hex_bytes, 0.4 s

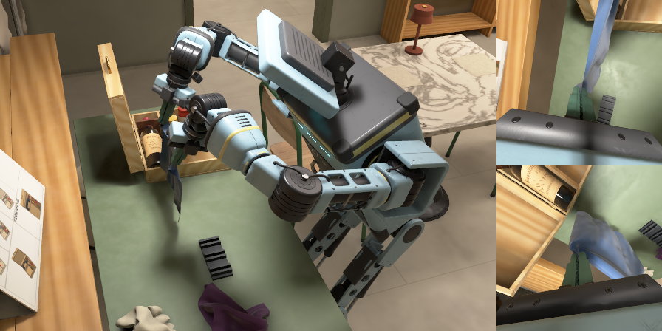R -217 897 1335, -34 93 -13, 85 25 -47, 3. L -160 898 1146, -42 89 16, 89 37 28, 2. Base. Camera 1192, 2 62 78, 100 -3 0

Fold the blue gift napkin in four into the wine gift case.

8008028138067FF7E7F4C80D7FB7ED80F7E0825FF5800800800
